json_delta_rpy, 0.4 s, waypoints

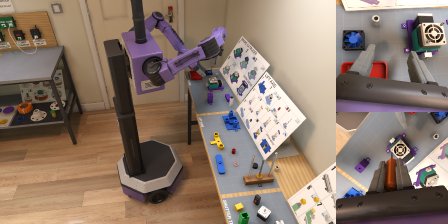R 506 0 207, -8 10 -99, 70 71 2, 20. L 498 125 71, 62 -27 -73, -40 -92 0, 66. Base. Camera -204 -1418 1119, 20 74 -64, 95 -30 -5

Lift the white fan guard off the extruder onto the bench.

{"right": {"position": {"x": -1.4, "y": -51.5, "z": 12.5}, "rotation": {"roll": 6.5, "pitch": 6.9, "yaw": -56.7}, "grip": 0.00}, "left": {"position": {"x": 9.5, "y": -34.7, "z": 42.7}, "rotation": {"roll": 0.6, "pitch": 1.9, "yaw": 1.9}}}
